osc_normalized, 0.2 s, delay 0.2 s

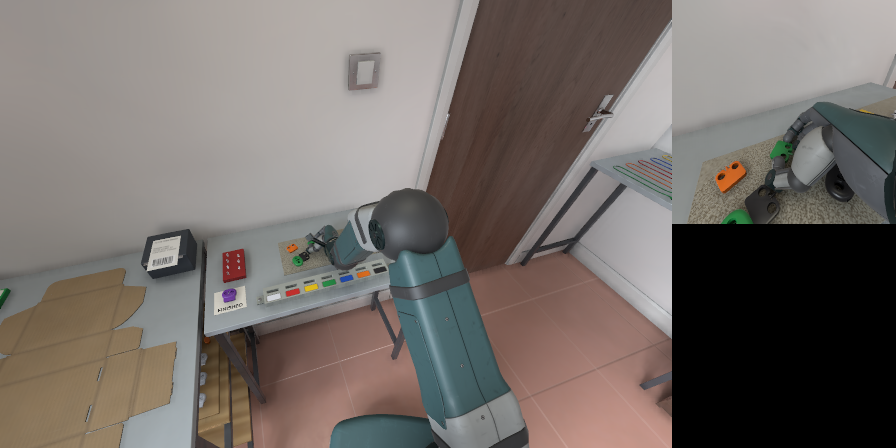R 626 338 3, 20 69 -69, 96 -28 0, 16, tips 17 24 106, 18 65 108, 6 43 73. Base. Head 7 44. Camera 22 183 683, 71 9 -69, 12 -99 0

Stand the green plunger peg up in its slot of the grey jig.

[-0.017, -0.006, 0.027, -0.321, 0.055, 0.202, 0.76, 0.000, 0.000, 0.000, 0.000, 0.000, 0.000, 0.000, 0.000, 0.000, 0.000, 0.000, 0.000, 0.000, 0.000]
